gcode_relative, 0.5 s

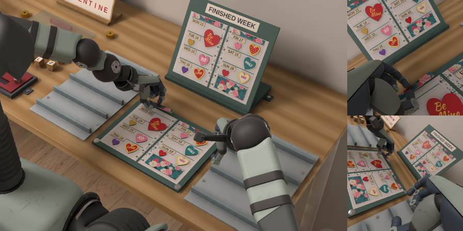R 404 -247 125, -11 29 -95, 93 38 1, 29, tips 12 11 91, 13 68 92, 5 37 62, -8 34 55. L 564 -16 20, -4 -37 -93, -99 13 -1, 2, tips 16 -27 91, 16 -46 92, 6 -37 57, -8 -35 51. Base. Camera -338 -545 1011, 63 34 -70, 47 -88 0

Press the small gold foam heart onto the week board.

T1 G91 G1 X-0.9 Y-2.6 Z0.4 A0.1 B0.3 C0.0 S29.1
T2 G91 G1 X-0.3 Y-0.6 Z-3.1 A0.0 B0.0 C0.0 S0.0
